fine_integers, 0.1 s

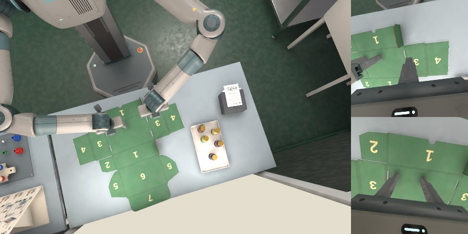R 591 -54 15, 0 0 -100, 0 100 0, 72. L 598 146 90, 0 -17 -98, 2 98 -17, 0. Base. Camera 798 202 1132, -14 5 -99, 34 94 0
59141,-5434,1479,65,31367,2,7161,59845,14571,8985,-248,-31270,2724,0,0,0,0

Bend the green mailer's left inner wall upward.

59062,-5547,206,78,31387,-4,7275,62509,22079,7892,-245,-31351,1132,0,2,-10,-1
